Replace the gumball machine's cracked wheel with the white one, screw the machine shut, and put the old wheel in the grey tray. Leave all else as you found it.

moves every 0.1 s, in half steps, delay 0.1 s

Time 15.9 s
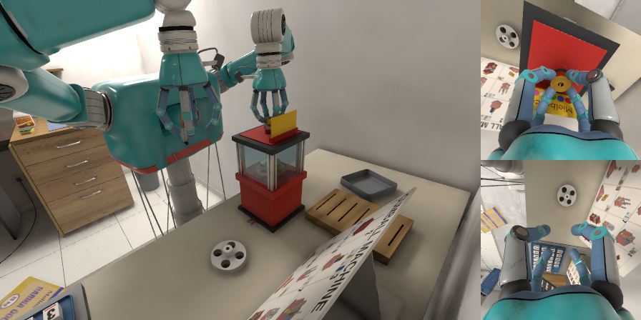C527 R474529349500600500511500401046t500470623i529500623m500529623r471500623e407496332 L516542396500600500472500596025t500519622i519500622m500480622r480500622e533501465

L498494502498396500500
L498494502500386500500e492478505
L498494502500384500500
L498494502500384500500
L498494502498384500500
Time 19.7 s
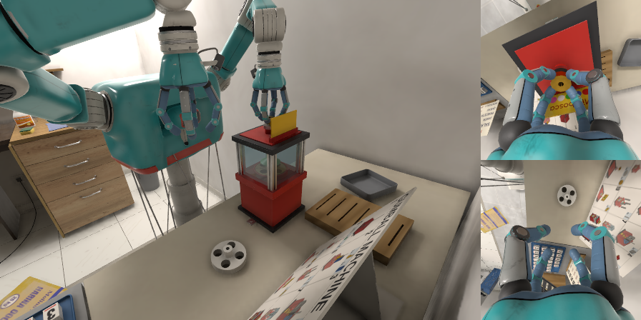C527 R474529349500600500511500401046t500470623i529500623m500529623r471500623e407496332 L516541396500600500542500591028t500520623i520500623m500479623r478500623e513473467

Lt500502499r498500499
hold
hold
hold
L500492502500526500500
L500484502500570498500
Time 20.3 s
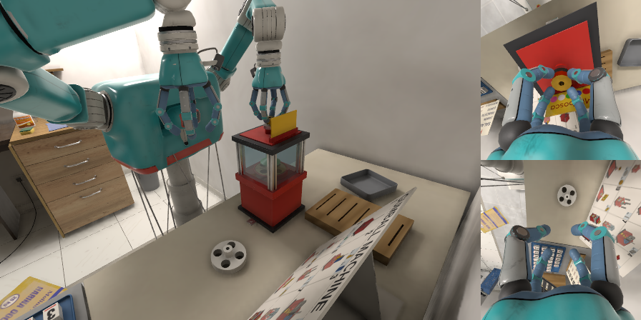C527 R474529349500600500511500401046t500470623i529500623m500529623r471500623e407496332 L515541396500600500544500590032t500522622i522500623m500477622r476500622e514473467

L500480502500602498500i501500500
L498482502500614500500t500502501i502500500m500499500r499500501
L498486502500616500500i503500500m500498500r498500501
L500494502500616500500t500503501
L498498500502616500500m500498501
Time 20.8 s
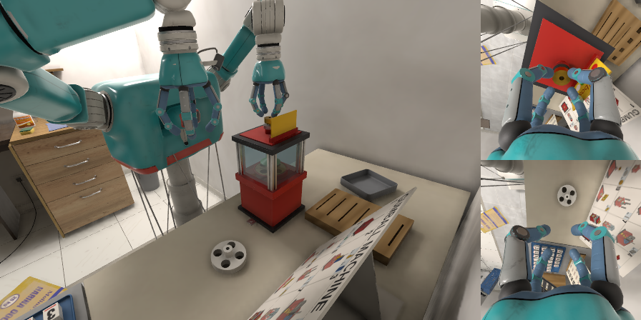C527 R474529349500600500511500401046t500470623i529500623m500529623r471500623e407496332 L516537396500600500597500526034t500524622i524500623m500476622r476500623e519477469

L498498500500616500500
L498498500500616500500e516518499
L498496502500616498500
L498496502500616498500
L498498502500614500500
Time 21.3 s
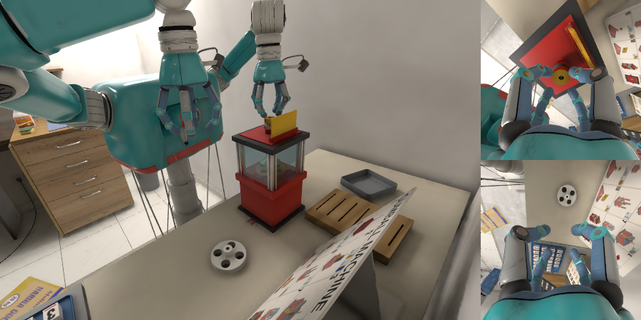C527 R474529349500600500511500401046t500470623i529500623m500529623r471500623e407496332 L516537396500600500560500420038t500525623i525500623m500474623r475500623e525484468

L500498502500616500500
L500498502500616500500
L498498500502616500500
L496498500502616500500e506516496
L498498502500616500500
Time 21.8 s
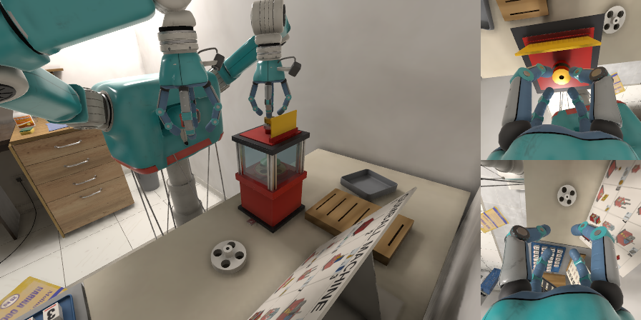C527 R474529349500600500511500401046t500470623i529500623m500529623r471500623e407496332 L516537396500600500468500405038t500525623i525500623m500474623r475500623e528489467

L498496502500616500500
L498496502500616500500
L498496500500616500500
L498498500500616500500
L498498502500616500500
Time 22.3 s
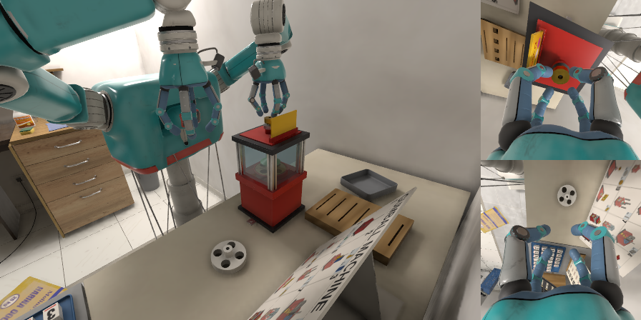C527 R474529349500600500511500401046t500470623i529500623m500529623r471500623e407496332 L516537396500600500400500493038t500525623i525500623m500474623r475500623e531495466

L498502502500616500500
L498506500500616500500
L498512502502616498500e506516498
L498516502500616498500e506514498
L498514502500590500500
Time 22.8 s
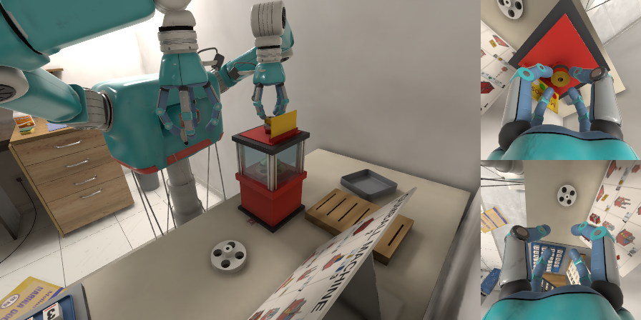C527 R474529349500600500511500401046t500470623i529500623m500529623r471500623e407496332 L516539396500600500438500578038t500525623i525500623m500474623r475500623e533499465

L498506502500544500500
hold
L498498500
L498498500500500500500
hold
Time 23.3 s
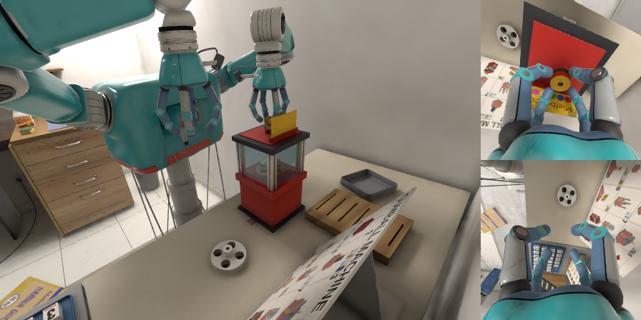C527 R474529349500600500511500401046t500470623i529500623m500529623r471500623e407496332 L516541396500600500474500597038t500525623i525500623m500474623r475500623e533501465

hold
L498496502
hold
L498498502
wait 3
Lt500496500i496500500m500506499r504500500
hold
Lt500496500m500505500r505500500
Lt500496500i496500500m500499500r504500500
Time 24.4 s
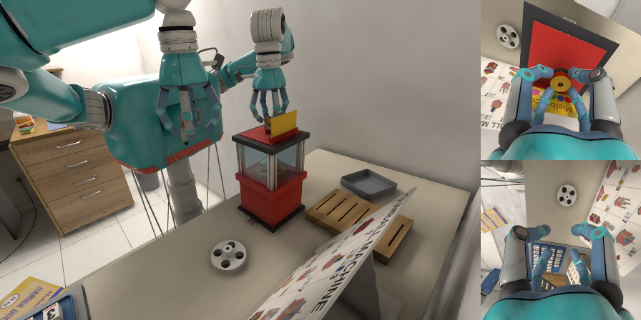C527 R474529349500600500511500401046t500470623i529500623m500529623r471500623e407496332 L516541396500600500474500597031t500522623i523500623m500477623r477500623e533501465

Lt500499500i498500500m500503499r503500499
Lt500493497i489500496m500513495r512500495
Lt500487493i480500490m500523489r521500489
Lt500484491i476500486m500526486r525500486
L498496502500474500500t500487493i481500489m500521489r520500489
L498496502500428500500t500490496i485500493m500517492r516500492
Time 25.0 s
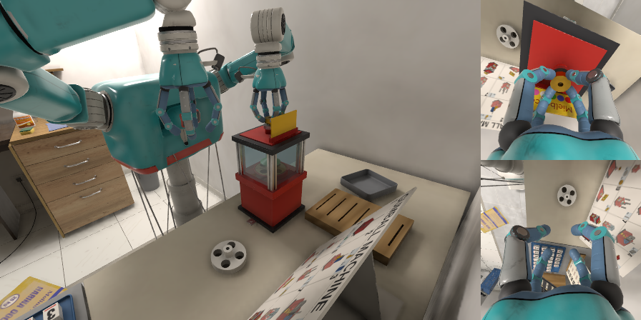C527 R474529349500600500511500401046t500470623i529500623m500529623r471500623e407496332 L516541396500600500474500597026t500519622i520500622m500480623r480500622e533501465

L498496502500396500500t500491496
L498496502500386500500
L498496502498384500500t500490495
L498496502498384500500
L498496502500384500500
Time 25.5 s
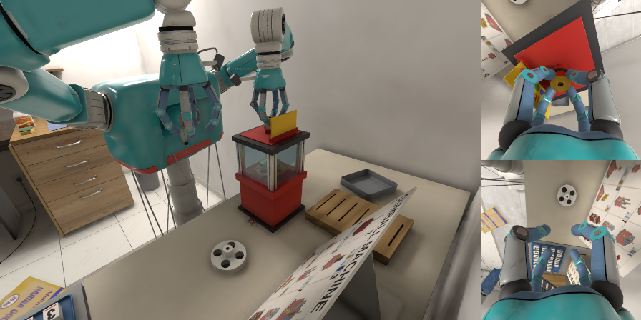C527 R474529349500600500511500401046t500470623i529500623m500529623r471500623e407496332 L516541396500600500405500532026t500519622i520500622m500480623r480500622e532498466

L498496502500384500500t500489495i483500492m500518491r517500492e492478505
L498496504500384500500t500487494i481500490m500520490r519500490
L498496504498384500500t500490495i484500492m500516492r516500492
L498496504500384500500t500488494i482500490m500519490r518500490
L498496504500384500500t500487493i480500489m500521489r520500489
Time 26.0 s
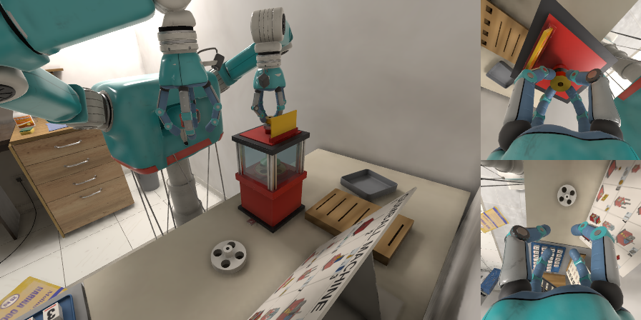C527 R474529349500600500511500401046t500470623i529500623m500529623r471500623e407496332 L516541396500600500420500440026t500519622i520500622m500480622r480500622e531494467

L498496504500384500500t500485492i477500487m500523487r523500487
L498494504500384500500r522500488e486474505
L498494504500384500500
L498494504500384498500
L498494504500384500500
